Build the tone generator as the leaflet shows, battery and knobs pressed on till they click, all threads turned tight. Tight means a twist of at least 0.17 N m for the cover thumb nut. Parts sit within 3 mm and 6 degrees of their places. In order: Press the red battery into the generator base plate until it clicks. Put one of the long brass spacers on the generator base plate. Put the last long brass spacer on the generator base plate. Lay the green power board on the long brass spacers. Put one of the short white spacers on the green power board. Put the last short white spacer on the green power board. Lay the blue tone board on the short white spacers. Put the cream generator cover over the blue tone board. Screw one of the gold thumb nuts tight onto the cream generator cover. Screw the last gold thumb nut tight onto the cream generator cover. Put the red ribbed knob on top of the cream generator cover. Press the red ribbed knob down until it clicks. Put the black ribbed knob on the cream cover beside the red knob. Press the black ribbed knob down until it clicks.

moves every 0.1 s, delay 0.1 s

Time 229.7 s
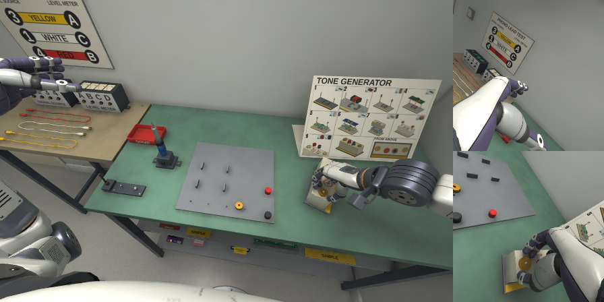C550 R571630321500600500452500588033t515523624i524571625m506571625r490540567l479539560e637559242 L414550346567533566568506427096t515512623i521394624m504394625r487393622l472396602e398618278

R500500499500498500500
hold
hold
R501501500t500506500i500495500m500496500
hold
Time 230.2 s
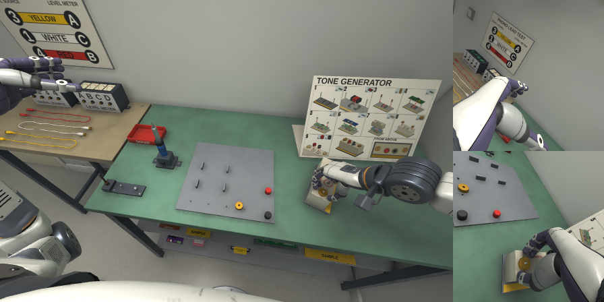C550 R571629321500600500449500586033t515523625i524571625m506571625r490540566l479539560e637559242 L414550346567533566568506427096t515512623i521394624m504394625r487393622l472396602e398618278

R501501500t500506500i500495500m500496500
Rt500505500i500495500m500496500
Rt500500499i500495500m500496500
Ri500499500m500496500
Rm500495500
